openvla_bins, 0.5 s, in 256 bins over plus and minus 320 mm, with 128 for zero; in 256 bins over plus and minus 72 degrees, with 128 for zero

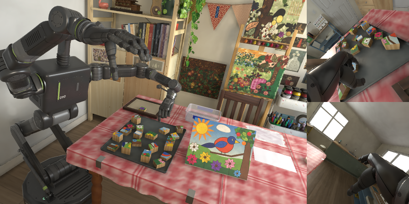R -61 -93 555, 46 88 7, 78 -37 -51, 96, tips 15 -12 123, 21 106 124, 4 106 125, -13 107 122, -28 104 102. L 54 104 1344, -13 90 41, 43 -33 84, 34, tips 15 -13 124, 15 -81 125, 6 -44 74, -10 -40 66, -21 -39 60. Base. Camera 702, 12 -90 -41

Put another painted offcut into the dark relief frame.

128 128 128 128 128 128 255 128 128 128 128 128 128 128 128 128 128 128 128 128 128 128 149 142 103 135 69 102 90 128 128 128 128 128 128 128 128 128 128 128 128 128 128 128 128 128 128
